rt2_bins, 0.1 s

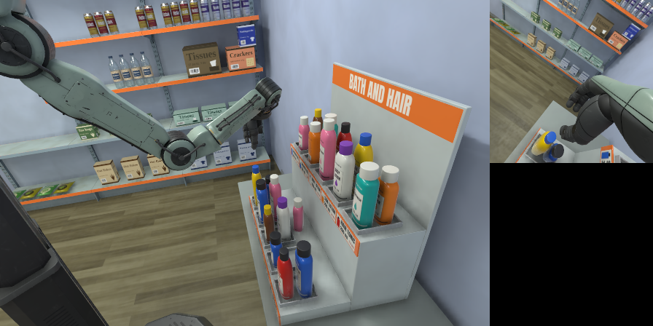R 650 -79 298, -9 7 -99, 57 82 1, 43, tips 20 25 148, 31 87 150, 8 88 150, -13 48 79. Base. Camera -33 -722 748, 60 62 -50, 66 -74 -12

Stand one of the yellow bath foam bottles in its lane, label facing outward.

0 125 123 114 128 129 139 152 128 128 128 128 128 128 128 128 128 128 128 128 128 128 128
